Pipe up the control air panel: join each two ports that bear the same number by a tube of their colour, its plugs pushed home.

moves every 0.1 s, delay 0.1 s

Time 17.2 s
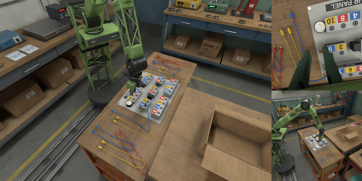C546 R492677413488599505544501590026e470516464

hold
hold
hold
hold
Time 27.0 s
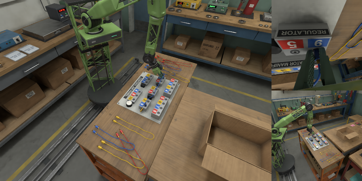C546 R558708487554583490519500598013e525540493

hold
hold
hold
hold
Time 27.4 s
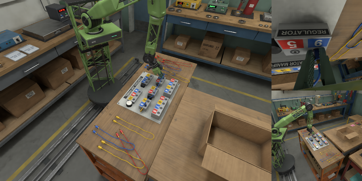C546 R558708487554584490518500598013e525539493

R500499500501500501500
R500498500
hold
hold
R500498500500500500500
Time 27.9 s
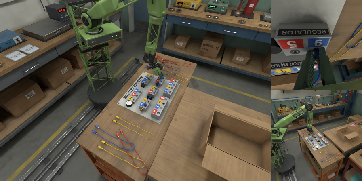C546 R558708487553584491518499598013e524539493

hold
hold
R500500500
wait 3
R500500500500500500513
hold
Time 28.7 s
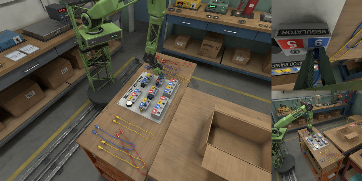C546 R558708487553584491519499598013e524539493

hold
hold
R497496500
R491484500
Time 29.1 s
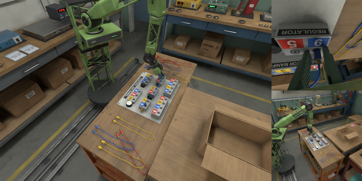C546 R558708487553584491518499598026e524539494

R484472499500500503500
R478463495499499509500
R475460487498498513500
R473459476498498515500
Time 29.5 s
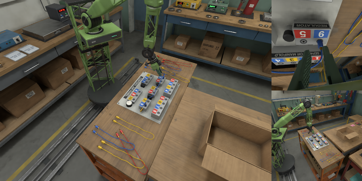C546 R550695486546588490517502598026e517527496

R470464465498500516500
R467473457499502517500
R466483454499503518500
R468491456500503517500
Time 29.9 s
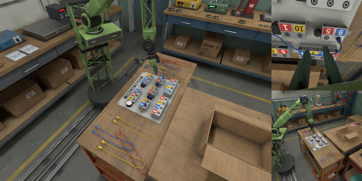C546 R537681470524596487517509598026e502509497

R472494461501503515500
R471495459502503515500
R466496454502504517500
R462498451503504519500
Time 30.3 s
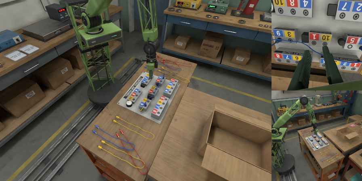C546 R524679452501599488518511598026e495508491

R462499450504505519500
R462500450505505519500
R461503451505506520500
R462506451506506520500
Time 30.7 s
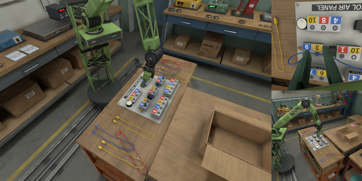C546 R508678431473596496522511597026e490515478

R463510452507506519500
R463515454508507519500
R464520457508507519500
R468525460509507519500
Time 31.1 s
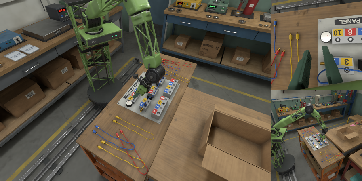C546 R493683410448585510529507595026e487532462

R471528465509507518500
R475531470509506516500
R479533475509506515500
R482534479509506514500
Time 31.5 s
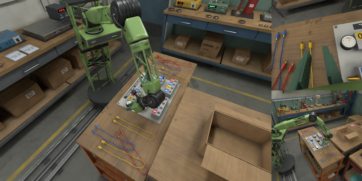C546 R481694396430567527538502593026e486561445

R486534483507504510500
R489530487504502506500
R494519493
hold
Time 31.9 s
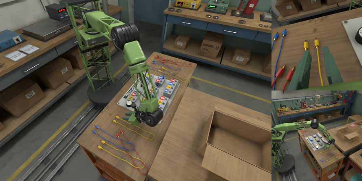C546 R476707389424555536543500590026e484587436

hold
hold
hold
hold
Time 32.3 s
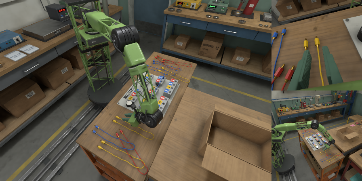C546 R476708389424555536543500590026e484590435

R491501504500501500500
R482503509500502500500
R477505511500502500500
R478508511500502500500
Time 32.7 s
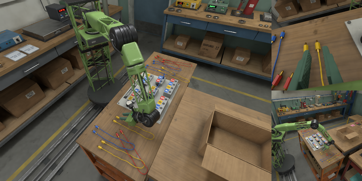C546 R471709391425555537544500590026e482588435

R483512509500502500500
R488514506
R494515503500501499500
R497512502
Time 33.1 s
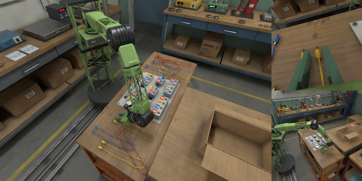C546 R464714394426555539546500589026e479588433

R498506501
hold
hold
R500501500500500500474
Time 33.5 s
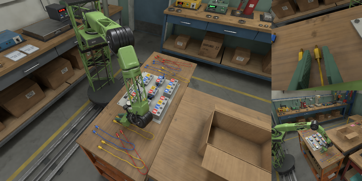C546 R463716395426555539547500588026e478589432

hold
R500500500
hold
hold
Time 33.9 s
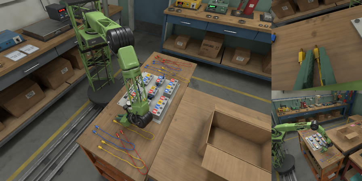C546 R463717395426555539547500588014e478590432

hold
hold
hold
R501484500499500500500
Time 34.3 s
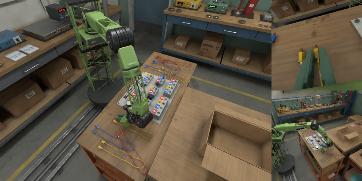C546 R463717395426555539547500588013e478590432

R502469500498499499500
R504464500492498493500
R505469499487497488500
R506468498484496485500
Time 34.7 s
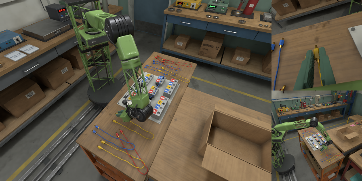C546 R465705395429563533545504589013e477577435

R509467498483496483500
R514468501484496482500
R519470505484496481500
R527476509485496481500
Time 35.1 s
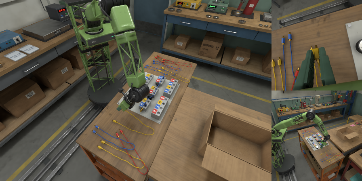C546 R469691395447584511541514590013e473546444

R533481514486495480500
R538488517487495480500
R541492519489495479500
R543496520490496478500
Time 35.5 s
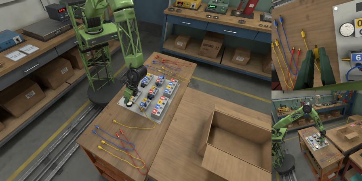C546 R484684401474596490540521589013e472525457

R543498521491496477500
R540500520493497479500
R534503517495498481500
R531506515496498482500
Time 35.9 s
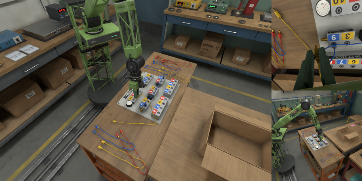C546 R501683411506597478542518589013e473516465

R534512518497499480500
R538519522498499477500
R535528520499500477500
R527534515500501479500
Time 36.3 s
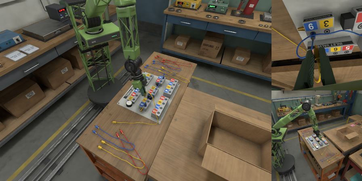C546 R516688419535590474545508589013e476519464

R516535508501501487500
R507531503
R502519502500500499500
R500508500
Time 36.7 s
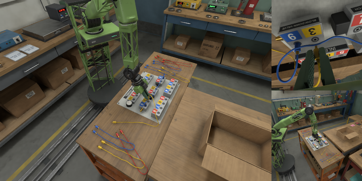C546 R522702422548584475547500588013e480534456

hold
R500500500
hold
hold
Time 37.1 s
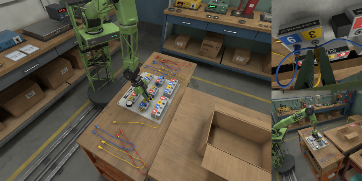C546 R522702423548584475547500588013e481535455

hold
R504494497
R508489495
R511489494500500501500
R511496494
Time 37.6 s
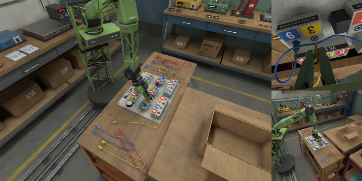C546 R524700421548584475547500588013e481534457

R507505496
R502511498
R500513499
R499511500
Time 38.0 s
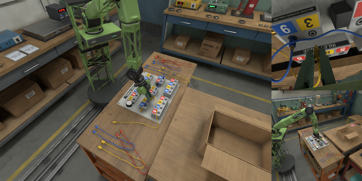C546 R527701420548584475547500588013e483535457

R496507502
R492503505
R489501506
R489500506
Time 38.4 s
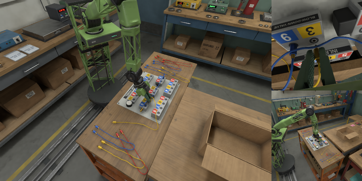C546 R525705421548584475547500588013e483538455

R493500505
hold
R500500500
hold
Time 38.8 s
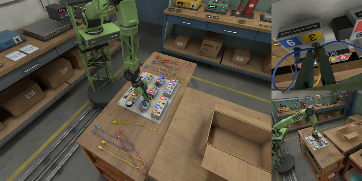C546 R522704423548584475547500588013e482537455

hold
R500500500499500499500
hold
R500502500499500499500
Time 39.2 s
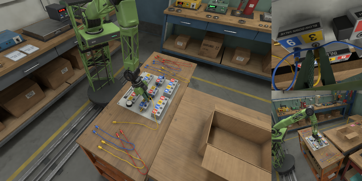C546 R522704422548584474547500588013e482537455

R500505500
R500506500
R500506500
R500508500
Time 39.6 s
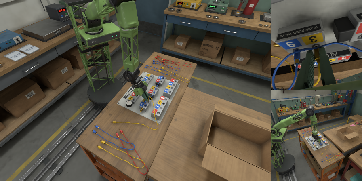C546 R522706422549583473547501588013e482539454

R500509500
R500510500
R500512500
R500512500
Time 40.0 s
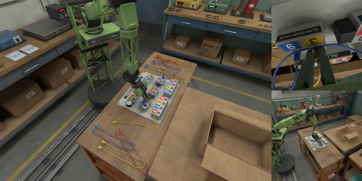C546 R522707422550582473547501588013e482541453

R500500500500500500500
R500501500501500501500
hold
hold
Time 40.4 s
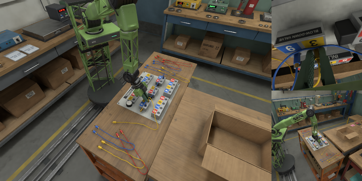C546 R522708422550582473547500588013e482541453

hold
hold
R500499500
R500498500
R500498500500500501500
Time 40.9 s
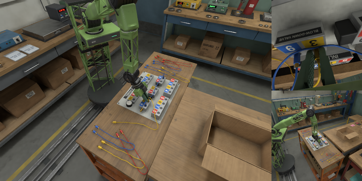C546 R522708422550583474547500588013e482541453

hold
hold
R500500500
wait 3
R500500500500500500513
hold
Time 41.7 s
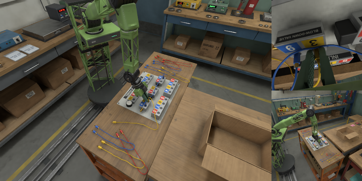C546 R522708422549583474547501588013e483541453

hold
hold
hold
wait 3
R494488503500499501500
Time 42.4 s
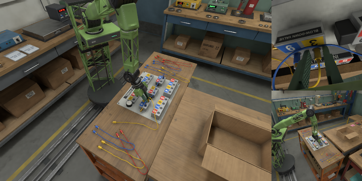C546 R522708422549583474547501588026e482541453

R487474505500498503500
R481465505500495510500
R480464503500492517500
R481461497499490521500
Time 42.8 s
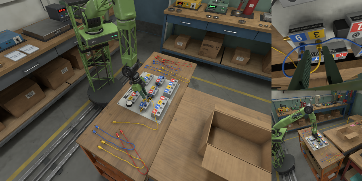C546 R516697424542588476541505591026e478530457

R481461491499490522500
R480470483499492521500
R478479476498495519500
R475485473500496519500
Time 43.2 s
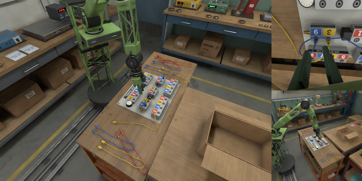C546 R508682419517596477526518595026e475514468

R471489468501496521500
R468494465502496523500
R467499464503497525500
R468504466503498525500
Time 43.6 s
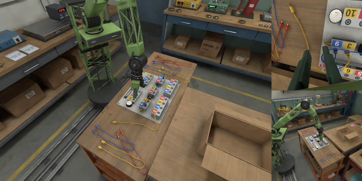C546 R495678405488597479513523596026e473514467

R470511469504498524500
R472518472506498524500
R476524477507498524500
R479528481507499524500
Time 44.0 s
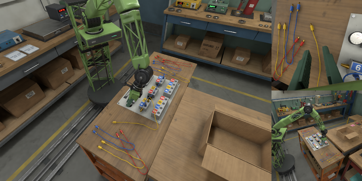C546 R483683392456588485503518598026e477528458

R482529485507499524500
R484531488508499524500
R486532491508500523500
R489532492507500521500
